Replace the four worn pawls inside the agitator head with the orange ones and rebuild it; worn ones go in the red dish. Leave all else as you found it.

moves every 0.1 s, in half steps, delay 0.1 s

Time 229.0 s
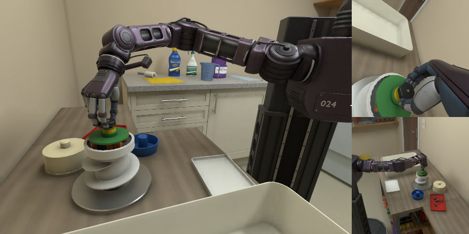C519 R466539350500600501459501409025t512520604i520558605m505557605r492534551l483533546e515481421

R503498500499586501500r500500498
R501498499499582501500r500500498l500500498
R503498497500580500500r500501498
R503500497500576500500e520442412
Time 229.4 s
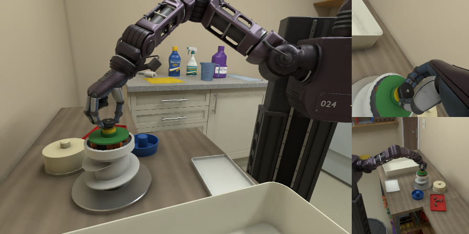C519 R466539350500600501416500446025t512519604i521558605m505557605r492534549l482533544e522458406

R503500497500578500500
R501498499499592501500
R501500499500606503500t504521494m500489496r499501499l500501499e489506438
R501498499500612503500
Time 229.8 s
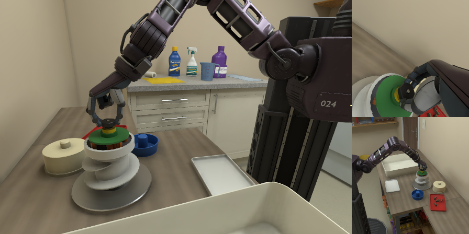C519 R466539349500600501400500506025t511519604i520557605m505557605r492535548l482533544e522455392

R501498499500612500500
R501498499500612500500
R501498499500612500500e489536415
R503498500499612501500e498536402
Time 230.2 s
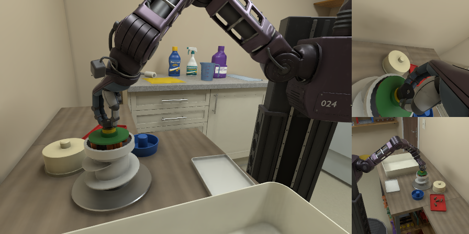C519 R466539350500600501441499581025t511519604i520557605m505557605r491535548l482534543e519460377

R503498500499606501500e504540402
R503498497497568500500t505522494r500501499l500501500
hold
R501498499499504499500
